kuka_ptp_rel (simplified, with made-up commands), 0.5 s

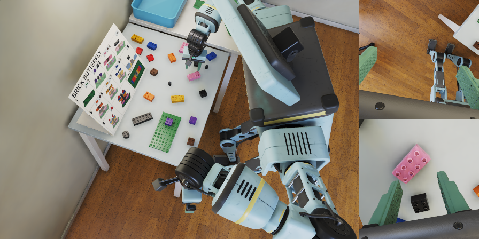R joints 97 81 -102 135 -114 72 -20, 307 -346 815, 0 0 -100, 98 -19 0, 49. L joints 15 127 28 112 130 -90 34, 386 355 1176, 0 0 -100, 0 -100 0, 110. Torso joints 428. Base. Camera 458 553 2023, -6 -45 -89, -100 2 5

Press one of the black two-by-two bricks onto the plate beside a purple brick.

R: PTP_REL {A1 -4.26, A2 11.04, A3 -1.43, A4 -3.64, A5 -0.53, A6 -8.04, A7 -15.40}
